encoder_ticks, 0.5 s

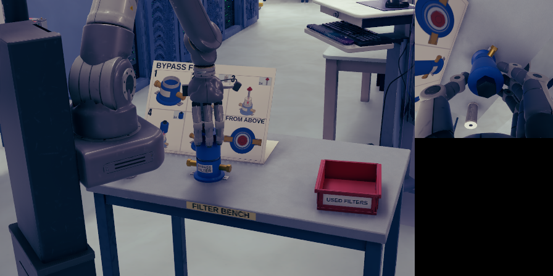R joints -41 28 -13 123 0 37 129, 442 211 131, -1 -4 -100, -45 -89 4, 64, tips 0 -41 175, 30 35 177, 0 46 178, -30 35 177. Torso joints 860. Base. Camera -389 -1175 768, 48 80 -37, 85 -53 -3
1577,2370,1897,3445,2047,2463,3515,64,0,-41,175,30,35,177,0,46,178,-30,35,177,860,0,0,2048

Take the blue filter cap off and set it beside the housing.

1686,2352,2026,3464,1921,2430,3071,49,0,-10,165,30,21,174,0,20,173,-30,22,174,860,0,0,2048
